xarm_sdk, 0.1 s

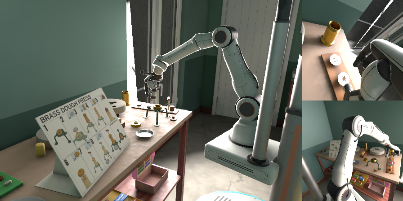R 735 1 77, 2 -1 -100, 89 -46 2, 34, tips 22 27 164, 23 103 161, 8 62 106, -14 57 94, -30 55 85. Base. Camera -351 1120 548, 66 -69 -30, -72 -70 2
arm.set_servo_cartesian([734.7, 0.7, 77.4, 178.9, 0.1, 62.9])
arm.set_gripper_position(215)
arm.move_thumb(21.6, 26.7, 164.5)
arm.move_index(22.7, 103.3, 160.8)
arm.move_middle(8.5, 61.5, 105.9)
arm.move_ring(-14.4, 57.0, 94.2)
arm.move_little(-30.1, 55.5, 85.2)
base.move(0.0, 0.0, 0.0)

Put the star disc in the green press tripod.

arm.set_servo_cartesian([734.7, 0.5, 77.6, 178.8, 0.1, 62.9])
arm.set_gripper_position(181)
arm.move_thumb(21.6, 31.7, 164.5)
arm.move_index(22.7, 98.3, 158.8)
arm.move_middle(8.5, 61.5, 101.9)
arm.move_ring(-14.4, 58.0, 91.2)
arm.move_little(-30.1, 55.5, 82.2)
